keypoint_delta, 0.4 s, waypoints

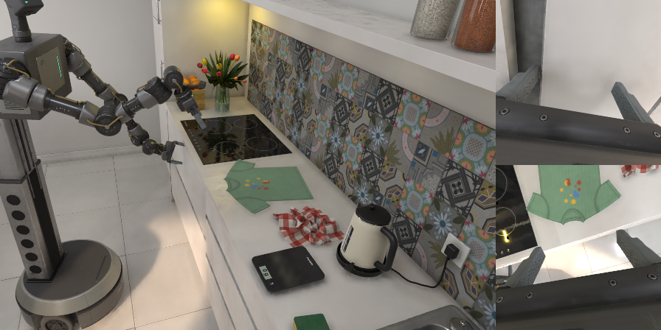R -160 602 1404, 48 87 13, 26 0 -97, 110. L -328 1072 1957, 88 35 32, -33 94 -12, 110. Base. Camera 1323, 3 50 87, 100 -6 0

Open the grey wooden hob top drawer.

R500500500 L501503500500501500501501501 B500500500
